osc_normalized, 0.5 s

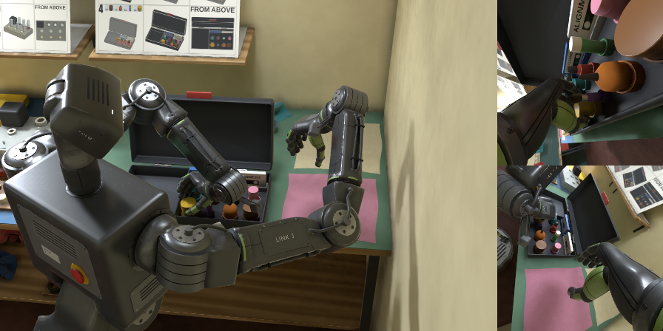R 558 -145 1017, 1 0 -100, 9 100 0, 59, tips 15 10 124, 21 84 125, 4 84 125, -12 85 122, -28 87 109. L 371 99 863, -40 53 -75, -78 -63 -3, 35, tips 15 -24 124, 21 -73 125, 4 -73 125, -13 -68 122, -28 -70 109. Base. Camera -446 -770 1953, 60 49 -63, 60 -80 -4

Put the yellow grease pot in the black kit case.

[0.000, 0.000, 0.000, 0.000, 0.000, 0.000, -0.23, 0.000, 0.000, 0.000, 0.000, 0.000, 0.000, 0.000, 0.000, 0.000, 0.000, 0.000, 0.000, 0.000, 0.000, 0.000, 0.000, 0.000, -0.003, 0.000, 0.000, 0.000, 0.11, -0.009, 0.113, 0.022, 0.005, -0.088, 0.012, -0.002, -0.057, 0.013, 0.000, -0.025, 0.000, 0.000, -0.026, 0.000, 0.000, 0.000, 0.000]
